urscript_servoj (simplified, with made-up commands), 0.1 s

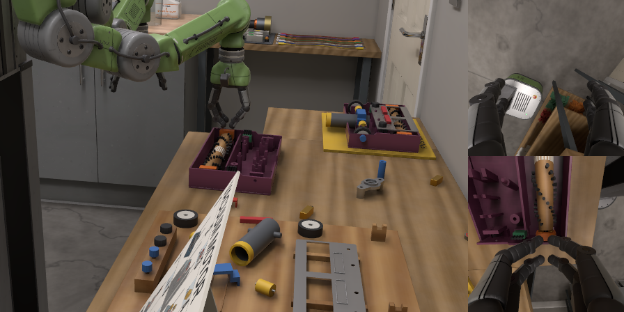R joints -53 15 45 47 132 133 8, 388 219 64, 0 3 -100, -100 6 0, 6, tips 18 -11 146, 18 11 146, -18 10 146, -18 -10 146. L joints 88 -40 80 68 127 139 -118, 90 529 57, 0 0 -100, 92 39 0, 126, tips 18 74 147, 18 -74 147, -18 -74 147, -18 74 147. Torso joints 695. Base. Camera 518 -1261 524, -7 93 -35, 99 9 4
right: servoj([-0.9232, 0.2651, 0.7767, 0.8157, 2.3085, 2.3186, 0.1350])
right: rq_move(243)
right: set_thumb([0.018, -0.011, 0.146])
right: set_index([0.018, 0.011, 0.146])
right: set_middle([-0.018, 0.010, 0.146])
right: set_ring([-0.018, -0.010, 0.146])
left: servoj([1.5420, -0.6948, 1.3965, 1.1933, 2.2138, 2.4240, -2.0652])
left: rq_move(0)
left: set_thumb([0.018, 0.074, 0.147])
left: set_index([0.018, -0.074, 0.147])
left: set_middle([-0.018, -0.074, 0.147])
left: set_ring([-0.018, 0.074, 0.147])
set_torso([0.695])
set_base([0.000, 0.000, 0.0000])

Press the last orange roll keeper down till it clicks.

right: servoj([-0.9267, 0.2688, 0.7400, 0.8250, 2.3327, 2.2734, 0.1594])
right: rq_move(241)
right: set_index([0.018, 0.012, 0.147])
right: set_middle([-0.018, 0.011, 0.147])
right: set_ring([-0.018, -0.011, 0.147])
left: servoj([1.5403, -0.6926, 1.3954, 1.1916, 2.2135, 2.4236, -2.0635])
